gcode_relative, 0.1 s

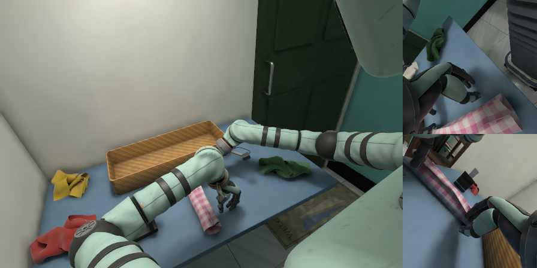R 558 3 814, 3 34 -94, 8 94 34, 20, tips 12 23 105, 18 56 105, 3 56 105. L 405 16 814, -1 30 -95, -2 95 30, 20, tips 13 -23 104, 18 -56 105, 3 -55 105. Base. Camera 64 246 1370, 74 -37 -56, -49 -87 -8

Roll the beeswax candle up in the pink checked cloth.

T1 G91 G1 X-0.8 Y-4.4 Z1.4 A-1.6 B-0.2 C0.0 S20.1
T2 G91 G1 X-0.4 Y-3.6 Z1.0 A-2.2 B-0.1 C-0.1 S19.8
